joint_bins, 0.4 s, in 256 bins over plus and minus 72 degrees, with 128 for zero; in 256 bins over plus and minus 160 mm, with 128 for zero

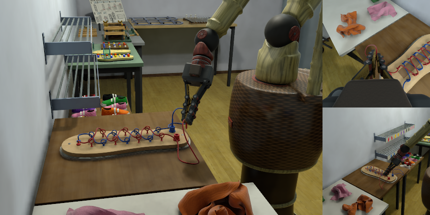R joints -24 -45 95 88 74 26 -103, 428 309 136, 29 59 -75, 89 -46 -1, 2. Torso joints 203. Camera 576 1277 556, -6 -93 -37, -100 7 1

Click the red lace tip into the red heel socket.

151 144 130 133 183 159 54 0 129
